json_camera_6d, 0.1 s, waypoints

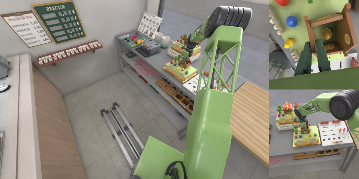R 515 -288 1056, 0 62 78, 82 -45 36, 14. Camera 760, 0 -62 -79
{"arm": {"position": [0.515, -0.288, 1.056], "rotation": [-0.578, -0.641, 0.505, 0.816, -0.453, 0.360], "gripper": 0.014}}

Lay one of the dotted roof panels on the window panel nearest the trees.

{"arm": {"position": [0.515, -0.289, 1.054], "rotation": [-0.578, -0.641, 0.505, 0.816, -0.455, 0.356], "gripper": 0.014}}
